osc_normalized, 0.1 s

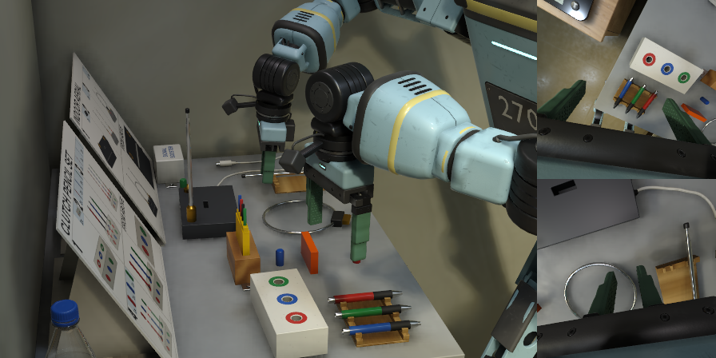R 339 -494 72, 6 -7 -100, -37 -93 4, 30. L 485 19 211, 0 0 -100, 0 -100 0, 110. Base. Camera 1068 978 795, -41 -82 -41, -90 45 0

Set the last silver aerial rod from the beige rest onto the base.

[-0.157, -0.084, 0.000, 0.058, 0.140, 0.025, 0.46, 0.000, 0.000, 0.000, 0.000, 0.000, 0.000, -1.00, 0.000, 0.000, 0.000]
